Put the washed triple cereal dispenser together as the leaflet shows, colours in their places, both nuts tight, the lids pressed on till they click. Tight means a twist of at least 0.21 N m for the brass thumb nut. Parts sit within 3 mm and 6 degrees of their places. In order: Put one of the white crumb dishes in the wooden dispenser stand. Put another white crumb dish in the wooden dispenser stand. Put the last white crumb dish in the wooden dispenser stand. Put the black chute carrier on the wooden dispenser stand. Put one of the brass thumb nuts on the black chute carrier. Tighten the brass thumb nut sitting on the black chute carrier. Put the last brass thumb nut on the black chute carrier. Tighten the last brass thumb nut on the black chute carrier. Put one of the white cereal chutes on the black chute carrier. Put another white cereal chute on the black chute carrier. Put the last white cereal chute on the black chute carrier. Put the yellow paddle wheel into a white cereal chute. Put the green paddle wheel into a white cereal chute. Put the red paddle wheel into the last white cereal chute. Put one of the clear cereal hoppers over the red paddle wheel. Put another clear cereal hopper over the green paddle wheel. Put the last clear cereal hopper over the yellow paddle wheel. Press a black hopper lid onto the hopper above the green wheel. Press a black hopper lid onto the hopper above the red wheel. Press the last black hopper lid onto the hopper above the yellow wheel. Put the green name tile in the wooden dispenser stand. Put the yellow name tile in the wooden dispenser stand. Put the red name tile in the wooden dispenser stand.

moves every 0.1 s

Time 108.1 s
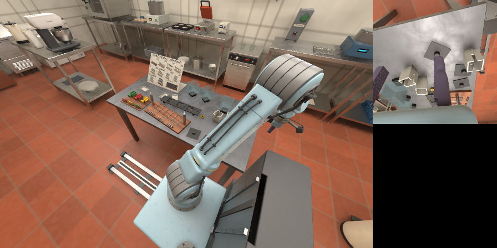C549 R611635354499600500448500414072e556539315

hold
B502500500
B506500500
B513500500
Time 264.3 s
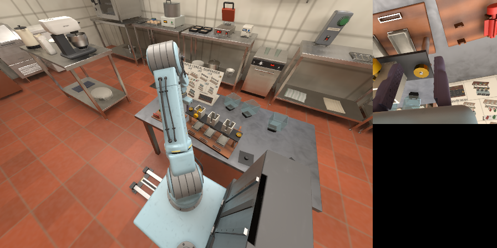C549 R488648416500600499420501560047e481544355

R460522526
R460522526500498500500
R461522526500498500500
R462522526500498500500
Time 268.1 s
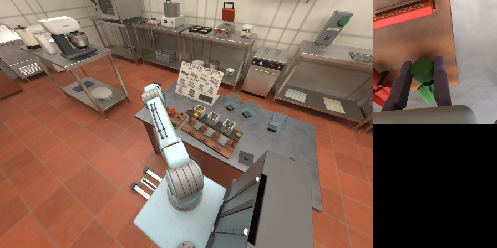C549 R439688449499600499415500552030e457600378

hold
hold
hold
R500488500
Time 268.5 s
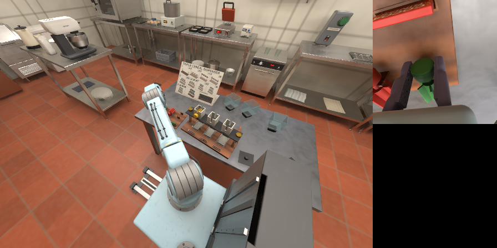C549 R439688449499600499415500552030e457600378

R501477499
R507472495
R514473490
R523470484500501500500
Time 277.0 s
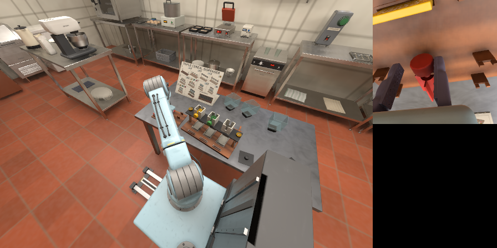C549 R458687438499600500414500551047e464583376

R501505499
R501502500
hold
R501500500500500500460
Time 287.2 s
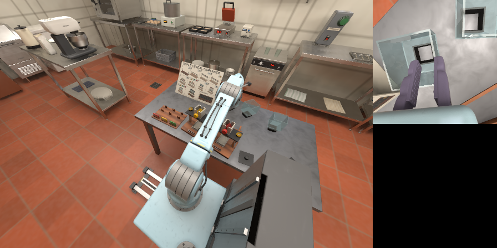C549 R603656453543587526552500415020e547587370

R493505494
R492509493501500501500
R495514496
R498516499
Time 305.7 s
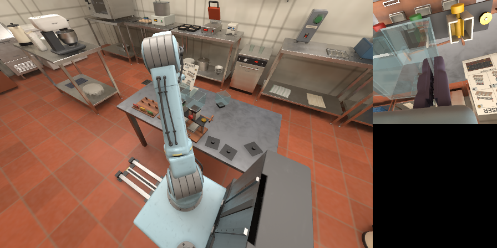C549 R479611424500600499421500562002e482536346

R511502510500500499500
R508501508501500499500
R505503504
R501506502
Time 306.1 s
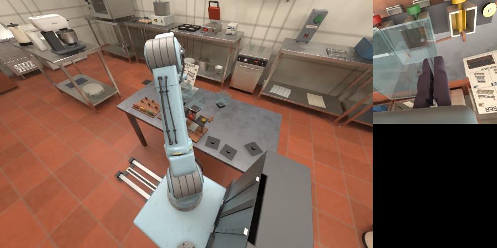C549 R482613426500600500421500562002e483538348

R500506500
R500506500
R500507500
R500507499
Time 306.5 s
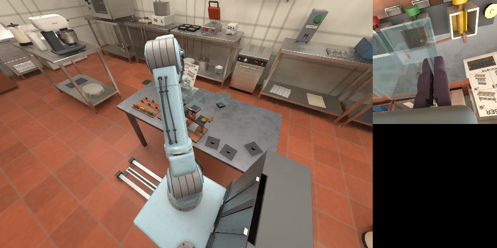C549 R481616427500600499421501562002e482539349

R500505499
R500501500
hold
hold
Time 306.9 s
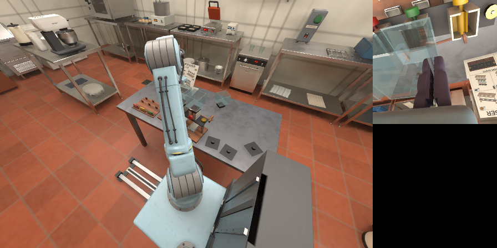C549 R481617426500600499421501562002e482539349

R500500500500500500514
R500500500500500500510
hold
hold
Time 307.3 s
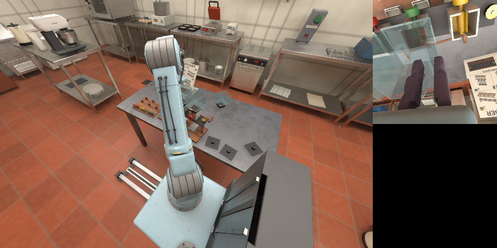C549 R481617426500600500421501562016e482539349

R500497500
R499492501
R499484501
R499476500
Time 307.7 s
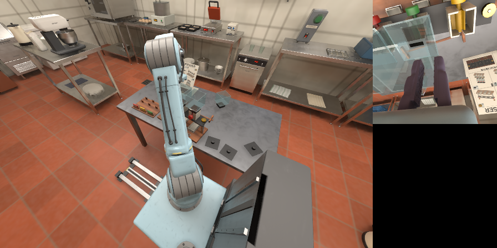C549 R481612427500600499421501562016e482538349

R504476501500498500504
R511485504501496499500
R522494509502493498500
R534499512503489498500
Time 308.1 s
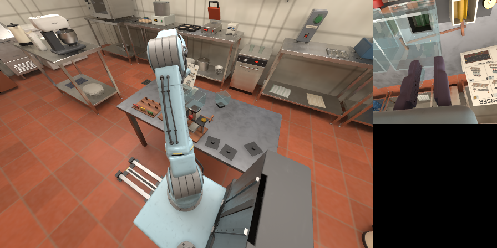C549 R488606429502600502417501555020e485537348

R543504515504486498500
R548508517505484497500
R548512518506484497500
R547515517506484498500
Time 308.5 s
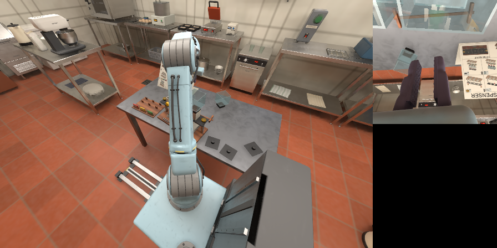C549 R508610437504599510406500534020e494540352

R547519517506484498500
R547520517506485498500
R545522517506485499500
R543525516506486500500
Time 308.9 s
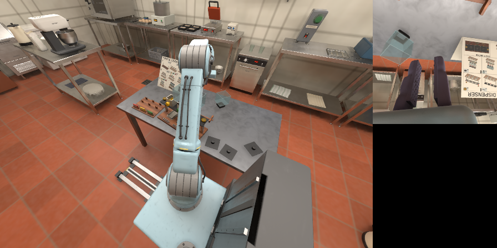C549 R528619444502598519401500511020e506545358

R541530515505486500500
R539532515505487500500
R539534515505487500500
R539534514506487500500
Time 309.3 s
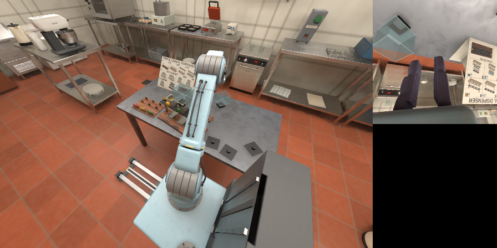C549 R545633451498596526400500491020e521555363

R537534514506487500500
R537533514505487501500
R537534514505488501500
R536533513505488502500
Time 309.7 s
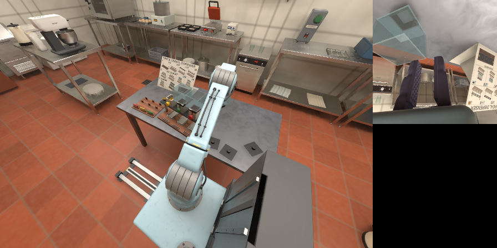C549 R561647457491594532404500472020e536570368

R530528511504489502500
R524522509503492501500
R514512506502496500500
R505505502
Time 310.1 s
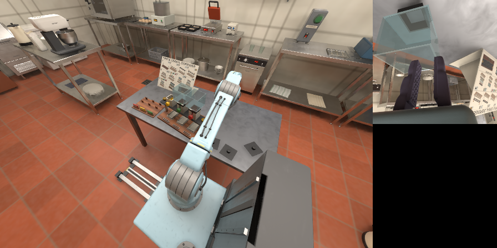C549 R570655460486593534407500462020e545585370

R501501500
hold
hold
R496504505501499501500
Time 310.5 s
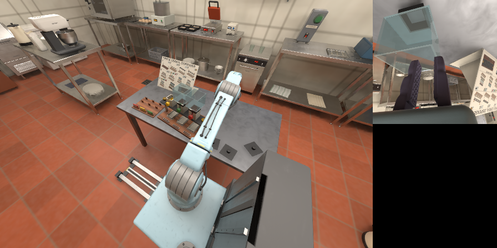C549 R570655460486593535407500463020e545585370

R493508510
R495513508
R498516503
R500514501
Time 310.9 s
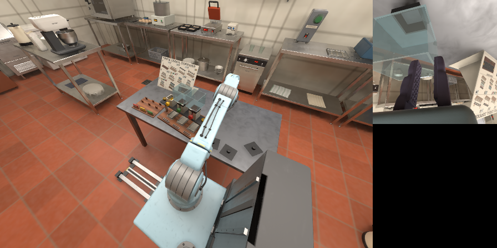C549 R568661463485592535408500462020e545590373

R500512501
R501509500
R502508500
hold
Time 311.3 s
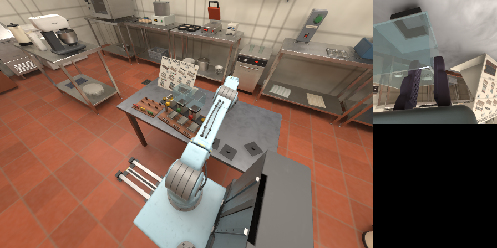C549 R569665463485592535408500462020e545593373

R500502500
hold
R500500500500500500480
hold
hold
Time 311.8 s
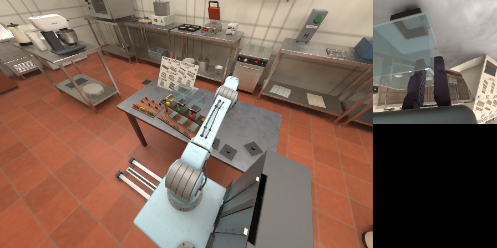C549 R569665463485592535408500462006e545594373

hold
hold
hold
hold
hold
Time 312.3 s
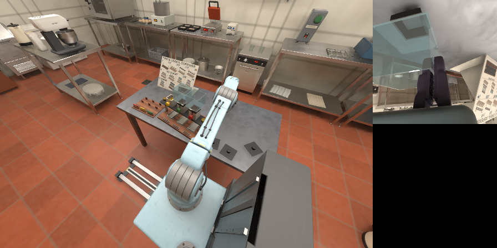C549 R569665463485592535408500462002e545594373

R496493503500501500500
R489485506500502500500
R476480512500504500500
R466481517500506500500
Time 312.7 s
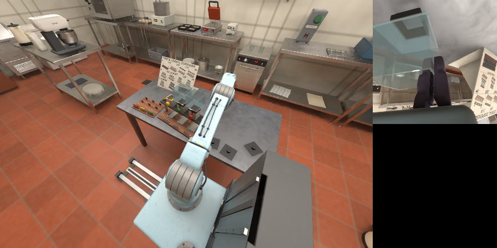C549 R561659467486593535406499466002e542591374

R457481521501508500500
R453479520501509499500
R453478518500509499500
R452478517500510500500
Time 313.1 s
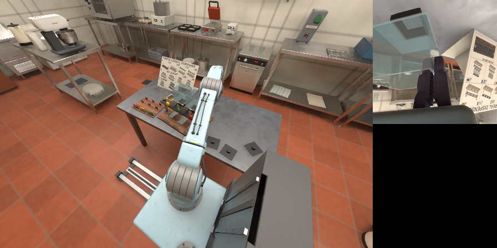C549 R541650475492593537402500479002e527585378

R452477514500510500500
R450476511501510500500
R450476508501510499500
R450476505500510499500
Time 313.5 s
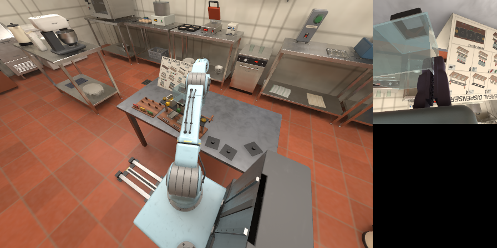C549 R520640479498592538400500495002e511579380

R451475501500511500500
R451474497500511500500
R452474492500511500500
R452474488500511500500
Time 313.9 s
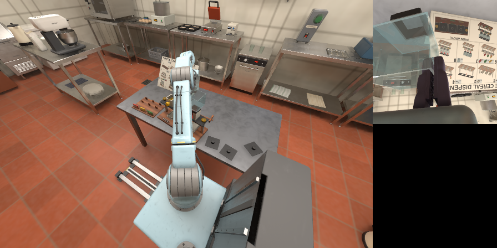C549 R499629477504593538401500512002e495571377

R453474484500511500500
R455474481500511499500
R457474476500511499500e469475480
R459475473500511500500
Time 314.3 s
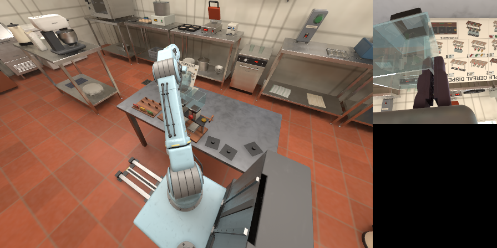C549 R479618467511592536404500529002e480561369

R461475470500511500500
R461477466500511500500
R463482463499510500500
R465486460499510500500
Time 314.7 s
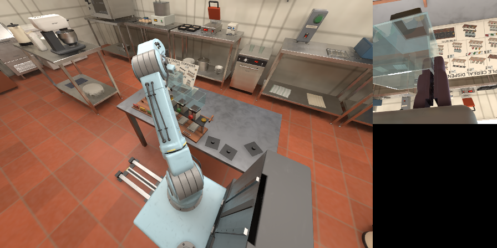C549 R463609452516593534410500544002e468550357

R466493457500510499500
R467499454500510499500
R470504454499510500500
R474507457499509500500
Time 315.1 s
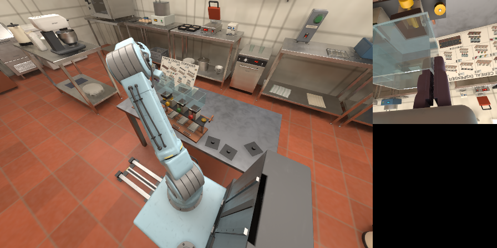C549 R450609432522593531418500558002e458541342

R480506464499506500500
R486505474499504499500
R494503487
R497501496500501500500
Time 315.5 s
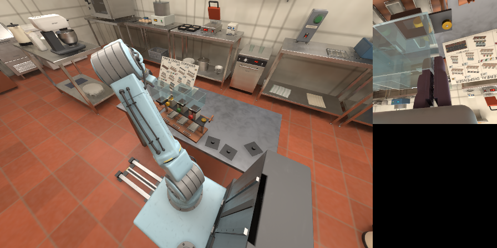C549 R444611423524593529421501562002e454538334

hold
hold
R506501508
R513501516
